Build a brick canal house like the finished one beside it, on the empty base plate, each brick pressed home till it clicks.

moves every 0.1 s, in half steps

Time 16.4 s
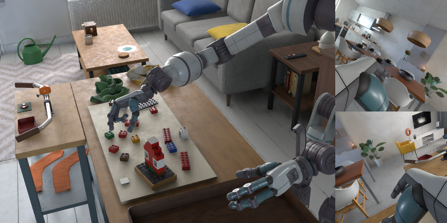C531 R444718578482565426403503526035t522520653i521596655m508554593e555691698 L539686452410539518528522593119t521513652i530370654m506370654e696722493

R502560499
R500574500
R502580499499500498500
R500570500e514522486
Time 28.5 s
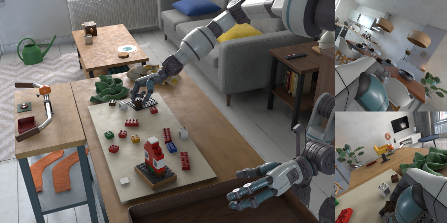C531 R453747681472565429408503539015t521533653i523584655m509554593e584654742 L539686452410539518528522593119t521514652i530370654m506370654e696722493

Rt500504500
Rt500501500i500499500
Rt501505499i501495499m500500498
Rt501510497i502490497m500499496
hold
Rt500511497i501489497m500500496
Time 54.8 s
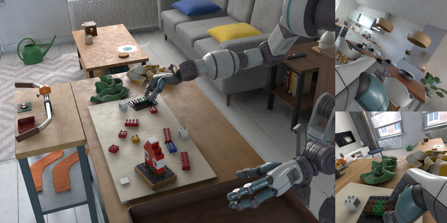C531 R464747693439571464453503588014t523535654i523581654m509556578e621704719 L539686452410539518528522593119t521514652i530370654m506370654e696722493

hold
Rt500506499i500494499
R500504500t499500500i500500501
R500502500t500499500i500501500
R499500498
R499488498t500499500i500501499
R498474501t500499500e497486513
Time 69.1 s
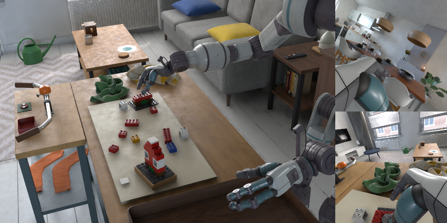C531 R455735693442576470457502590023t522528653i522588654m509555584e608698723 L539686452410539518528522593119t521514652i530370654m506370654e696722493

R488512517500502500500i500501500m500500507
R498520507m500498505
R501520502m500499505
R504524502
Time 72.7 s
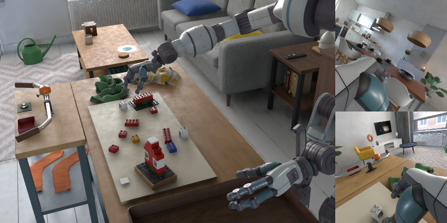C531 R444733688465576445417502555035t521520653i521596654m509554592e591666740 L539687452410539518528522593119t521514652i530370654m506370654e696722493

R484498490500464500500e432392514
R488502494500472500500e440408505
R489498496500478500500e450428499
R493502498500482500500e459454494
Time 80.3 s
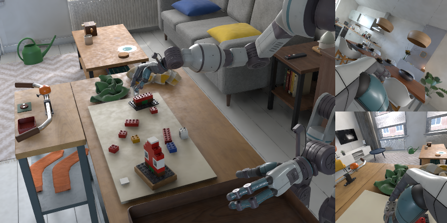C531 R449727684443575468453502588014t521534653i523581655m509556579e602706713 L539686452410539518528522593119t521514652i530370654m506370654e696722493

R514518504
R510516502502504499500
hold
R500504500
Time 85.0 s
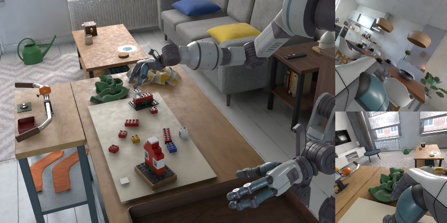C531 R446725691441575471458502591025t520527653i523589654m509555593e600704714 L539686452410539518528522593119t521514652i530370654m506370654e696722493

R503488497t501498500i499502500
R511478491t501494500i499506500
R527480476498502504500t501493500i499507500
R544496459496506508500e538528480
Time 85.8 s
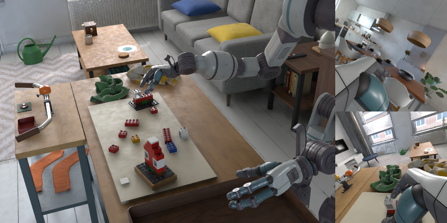C531 R463726675430566473466503594035t522520653i521596654m509555593e614716704 L539686452410539518528522593119t521514652i530370654m506370654e696722493

R565548440493512516500e580554427
R551556451494510515500e571544429
R532564469495508509500e556532445
R516558485496504508500e537522460
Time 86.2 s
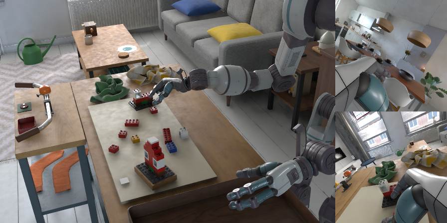C531 R471736667423559475472503596035t522520653i521596654m509555593e628725691 L539686452410539518528522593119t521514652i530370654m506370654e696722493

R505546496e521512478
R503536500e511506488
R498514501
R501508502
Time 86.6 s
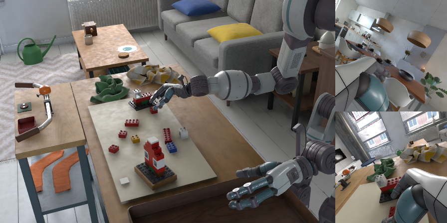C531 R472742666422558475472503596035t521520653i521596654m509555593e631726687 L539686452410539518528522593119t521514652i530370654m506370654e696722493

hold
hold
hold
R500514500t500504500i500497500
R500526500t500505500i500495500
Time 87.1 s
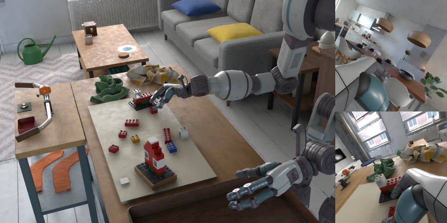C531 R472743667422558475472503596035t522520653i521596654m509555593e631727687 L539686452410539518528522593119t521514652i530370654m506370654e696722493

R500532500t500505500
R500526500t500504500i501496500
R500518500t500504500i501496500e500500500
R500510500t500504500i501496500
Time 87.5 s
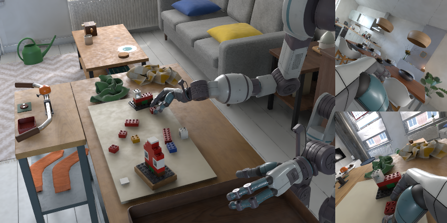C531 R472748667422558475472503596027t522525653i522591654m509555593e632727685 L539686452410539518528522593119t521514652i530370654m506370654e696722493

Rt500504500i500496500
R500502500499500498500t500504500i500496500
Rt500504500i500496500
R500500500t499504500i500496500
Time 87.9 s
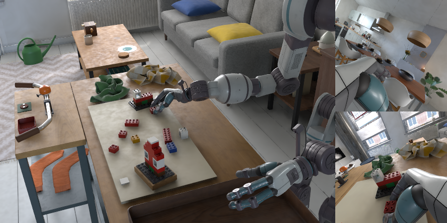C531 R472749667423558475472504596019t522530653i523585654m509555593e632727686 L539686452410539518528522593119t521514652i530370654m506370654e696722493

Rt499505500i500496500
Rt500505500i501496501
Rt500500499i500499500
Rt500504499i500497499m500500499
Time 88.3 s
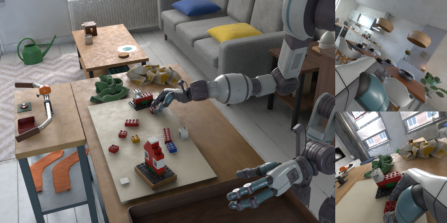C531 R472749667423558475472504596015t521533654i523583655m509555593e632727686 L539686452410539518528522593119t521514652i530370654m506370654e696722493

Rt501508498i501492498m500499496
Rt501512497i501489497
Rm500499496
Rt501512497i502489497m500500496
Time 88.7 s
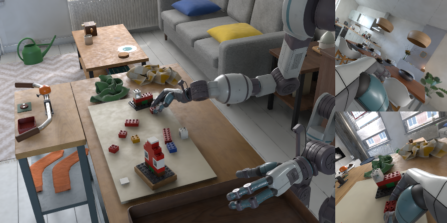C531 R472749667423558475472504596013t521535653i523582655m509554589e632727686 L539686452410539518528522593119t521514652i530370654m506370654e696722493

Rm500500496
R500494500t501511498m500500496
R498482501m500500496
R496464508500498500500
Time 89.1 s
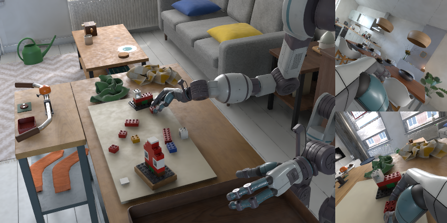C531 R472747667423558475472504596013t521534653i523581654m509554584e632727686 L539686452410539518528522593119t521514652i530370654m506370654e696722493

R489450519500494500500m500500496e486480543
R482446538500490500500e480466565
R471452557500488500500e475456577
R464462570500486500500m500501498e476448581
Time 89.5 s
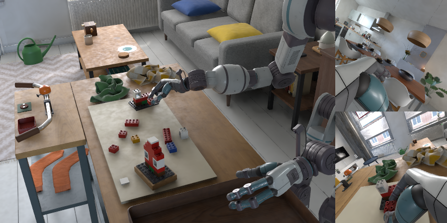C531 R469737673424558470466504594013t521534653i523581654m509554580e628721697 L539686452410539518528522593119t521514652i530370654m506370654e696722493

R464474576500486500500e476446581
R466482569500488500500e478450569
R468492556500492500500e480460552
R473498537498494501500e484476528
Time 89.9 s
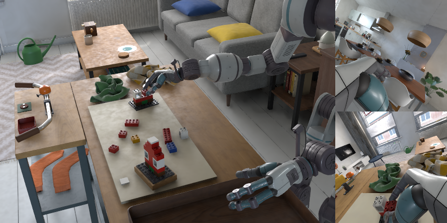C531 R462733686427558464458504591013t521534653i523581654m509555579e624711711 L539686452410539518528522593119t521514652i530370654m506370654e696722493

R484510521e489492509
R492512506e493502498
hold
R500504500
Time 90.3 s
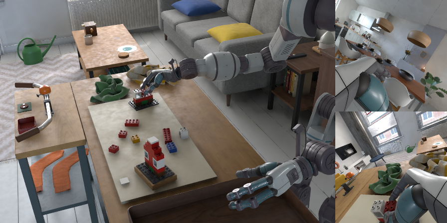C531 R459735689427558463457504590013t521534653i523581654m509555579e622710712 L539686452410539518528522593119t521514652i530370654m506370654e696722493

R500500500
hold
hold
R496502498
R493504498500502497500
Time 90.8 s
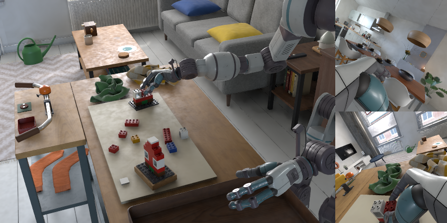C531 R459735689427558463457504590013t521534653i523581654m509555579e622711712 L539686452410539518528522593119t521514652i530370654m506370654e696722493

R493504498
R496502498
R499504498
R499504498
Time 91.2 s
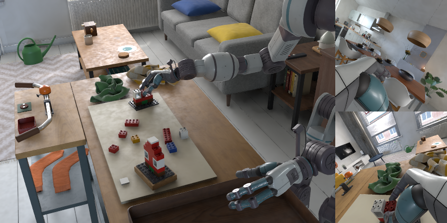C531 R458736689428559464458505591013t521534653i523581654m509555579e621711711 L539686452410539518528522593119t521514652i530370654m506370654e696722493

R500506500
R500506500
R500508500
R500508500
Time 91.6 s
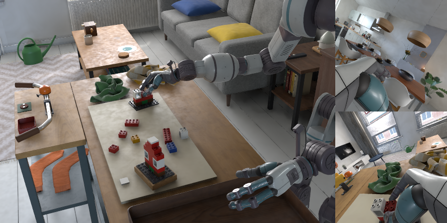C531 R458737689428559464458505591013t522534653i524581654m509555579e621712711 L539686452410539518528522593119t521514652i530370654m506370654e696722493

R500508500
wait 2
Rt500506499i500495499
R500504500t499500500i500499500
R500502500t500499500i500501500
R500500500t500499500
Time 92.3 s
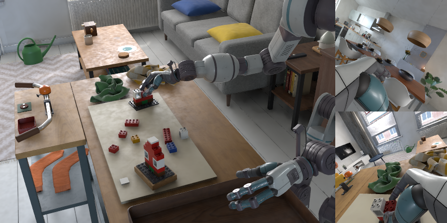C531 R458737689428559464458504591015t522533653i524583655m509555579e621712711 L539686452410539518528522593119t521514652i530370654m506370654e696722493

R500486500t500499500i500501500
R498472501t500499500e494488512
R495462507t500495500i499505500m500500501e492482519
R493466516501500502500t500494500m500499507e489480522
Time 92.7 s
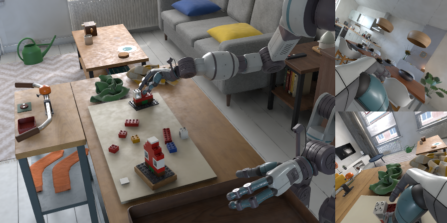C531 R458733689427558464458505591018t522532653i523584655m509555579e620710713 L539686452410539518528522593119t521514652i530370654m506370654e696722493

R487480528m500498509
R484492534i499502500m500499509
R485504530m499501507
R492514519
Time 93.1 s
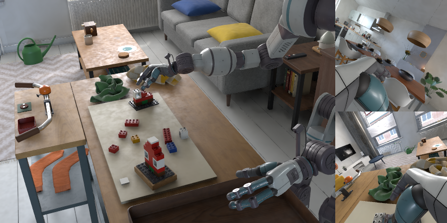C531 R455731695427558464458504591024t522527653i522589655m509554589e618707716 L539686452410539518528522593119t521514652i530370654m506370654e696722493

R496518508m500500503
R498520501m500500502
R503526500501498502500
R508534504e512508493
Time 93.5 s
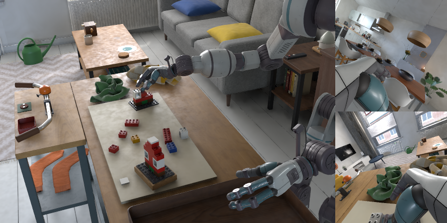C531 R455734696427558463458504590024t524527653i522589655m509554593e619708715 L539686452410539518528522593119t521514652i530370654m506370654e696722493

R511542507t497500500e512508493
R509542508t492500500e512510490
R509536508t488499500e511508491
R508526509t483499500
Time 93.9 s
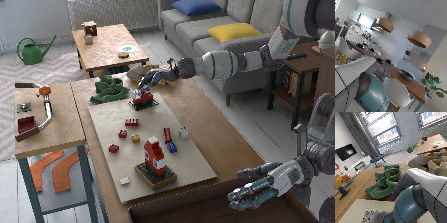C531 R457738697427557462457504590023t537528653i522589655m508554593e621709714 L540686452410539518528522593119t521514652i530370654m506370654e696722493

R498504504t479498500
R487482497t477498500
R482466491504500499500t475499499e476490509
R481462489t478500498e476488512
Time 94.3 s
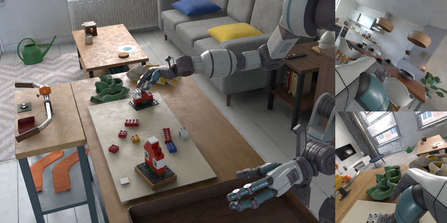C531 R455734696427558463458504590025t521526653i522589655m508554593e619708715 L539686452410539518528522593119t521514652i530370654m506370654e696722493

R489474493t486500498
R495486497t499500500
Rt510500501
Rt512500501
